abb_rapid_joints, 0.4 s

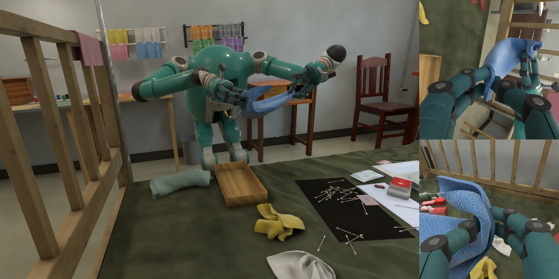R joints 86 60 -44 106 27 -45 141, 722 -96 468, 87 40 -30, 43 -90 1, 4, tips 0 -13 146, 12 8 148, -12 9 148. L joints 89 52 -22 72 106 -74 131, 675 110 468, 19 -85 -50, 11 -48 87, 0, tips 0 7 146, 12 -8 148, -12 -9 148. Torso joints 301. Base. Camera 1448 -365 597, -93 19 -32, 22 97 -6
T_ROB_R: MoveAbsJ [86.4,59.7,-44.0,105.6,27.0,-45.3,140.9], vmax, fine, tool0;
T_ROB_R: g_MoveTo 4.0;
T_ROB_R: Set_thumb [0.0,-12.9,146.3];
T_ROB_R: Set_index [11.5,7.7,147.9];
T_ROB_R: Set_middle [-11.5,8.7,148.5];
T_ROB_L: MoveAbsJ [88.6,52.2,-22.4,72.2,106.0,-74.3,130.7], vmax, fine, tool0;
T_ROB_L: g_MoveTo 0.0;
T_ROB_L: Set_thumb [0.0,7.2,146.4];
T_ROB_L: Set_index [11.5,-7.8,148.1];
T_ROB_L: Set_middle [-11.5,-8.8,148.3];
Set_torso [300.9];
Set_base [0.0,0.0,0.0];

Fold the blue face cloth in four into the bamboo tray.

T_ROB_R: g_MoveTo 48.4;
T_ROB_R: Set_thumb [0.0,-33.6,145.6];
T_ROB_R: Set_index [11.5,32.3,146.4];
T_ROB_R: Set_middle [-11.5,32.6,146.7];
T_ROB_L: Set_thumb [0.0,-4.7,141.2];
T_ROB_L: Set_index [11.5,2.2,143.8];
T_ROB_L: Set_middle [-11.5,2.8,143.2];
